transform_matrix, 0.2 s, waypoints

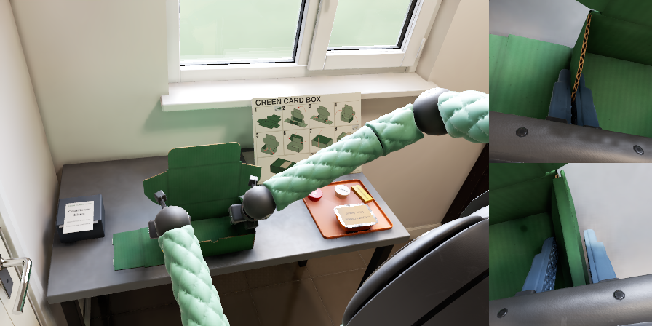R 754 -53 31, 51 -13 -85, -26 -97 -1, 30. L 813 164 31, 59 -17 -79, -27 -96 0, 2. Base. Camera 60 447 926, 64 -45 -62, -51 -85 9
right matrix: 0.821 -0.257 0.510 0.754 -0.223 -0.966 -0.127 -0.053 0.526 -0.009 -0.851 0.031; gripper: 0.030
left matrix: 0.757 -0.275 0.593 0.813 -0.217 -0.961 -0.169 0.164 0.617 -0.001 -0.787 0.031; gripper: 0.002
base: 0.000 0.000 0.000

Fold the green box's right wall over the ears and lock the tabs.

right matrix: 0.818 -0.260 0.513 0.753 -0.223 -0.965 -0.135 -0.056 0.530 -0.004 -0.848 0.030; gripper: 0.000
left matrix: 0.753 -0.278 0.596 0.813 -0.218 -0.961 -0.173 0.164 0.621 0.000 -0.784 0.029; gripper: 0.000
